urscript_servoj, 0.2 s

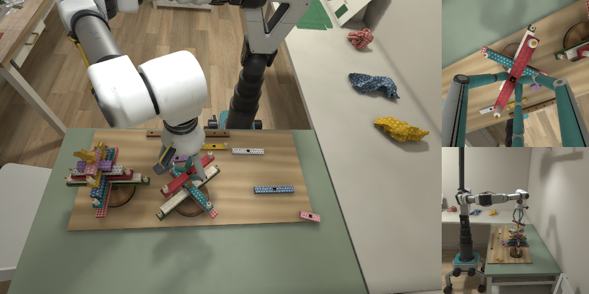R joints 109 53 -101 82 -80 92 -7, 586 -291 221, 1 3 -100, -82 -58 -2, 12, tips 0 -19 198, 6 8 196, -1 8 196. Torso joints 334. Base. Camera 823 -270 740, -51 11 -85, 6 99 9
servoj([1.9045, 0.9262, -1.7652, 1.4264, -1.3922, 1.6084, -0.1247])
rq_move(238)
set_thumb([0.000, -0.019, 0.198])
set_index([0.006, 0.008, 0.196])
set_middle([-0.001, 0.008, 0.196])
set_torso([0.334])
set_base([0.000, 0.000, 0.0000])

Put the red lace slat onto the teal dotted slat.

servoj([1.8925, 0.9291, -1.7681, 1.4327, -1.3979, 1.5939, -0.1224])
rq_move(204)
set_thumb([0.000, 0.014, 0.185])
set_index([-0.024, -0.014, 0.178])
set_middle([0.028, -0.016, 0.177])
set_base([0.000, 0.000, -0.0002])
